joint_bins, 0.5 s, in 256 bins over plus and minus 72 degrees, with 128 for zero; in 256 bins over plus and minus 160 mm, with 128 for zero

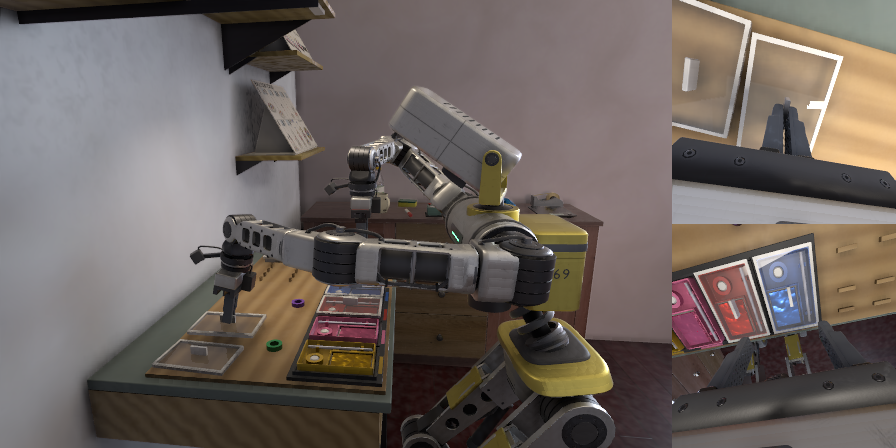R joints 135 46 -107 124 -56 87 76, 314 -155 171, 0 0 -100, -7 -100 0, 80. L joints 95 3 -95 47 -91 81 41, 612 31 49, 21 -2 -98, -7 -100 0, 4. Torso joints 276. Base. Camera 296 911 479, 8 -97 -24, -100 -8 -2

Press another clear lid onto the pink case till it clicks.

128 128 128 128 128 128 128 185 140 154 129 194 131 135 167 0 129 128 128 128
